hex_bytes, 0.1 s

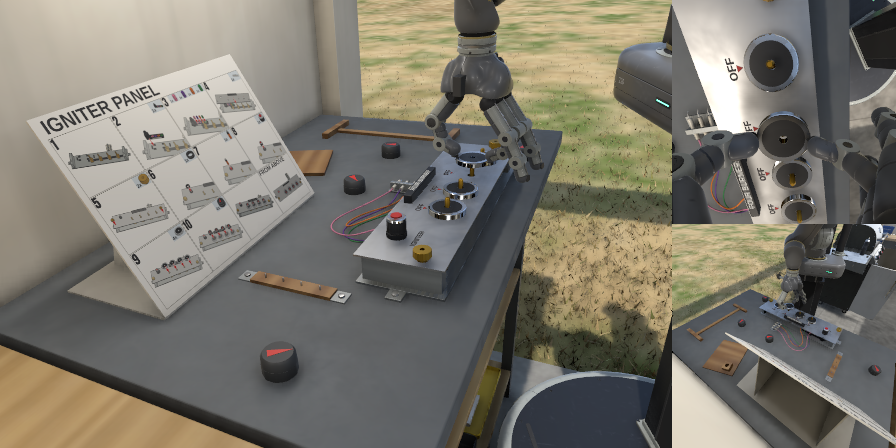R 213 344 891, 1 100 0, 78 -1 -63, 48, tips 0 -37 159, 30 100 174, 0 34 161, -30 101 174. Base. Camera 428, -3 46 89, 100 8 0

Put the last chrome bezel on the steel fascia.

7FE80081D800800800C948007F38008008008008008008008007F4808800800800
